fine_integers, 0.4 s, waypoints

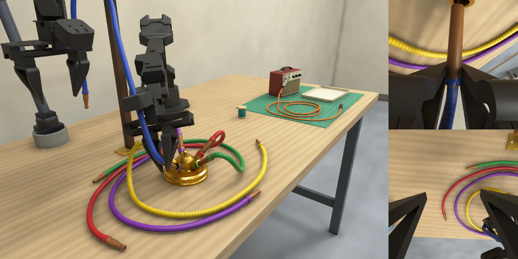R 338 -109 234, -4 -2 -100, 0 100 -2, 66. L 507 -8 79, 41 -38 -83, 87 42 24, 10. Camera 880 -372 378, -57 72 -39, 79 61 -4
33783,-10861,23439,29,-30969,366,6600,50682,-846,7945,14280,21124,-1160,1044

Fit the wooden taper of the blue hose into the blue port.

33779,-10865,23438,30,-30971,370,6600,50544,-591,7957,14253,21095,-1180,595
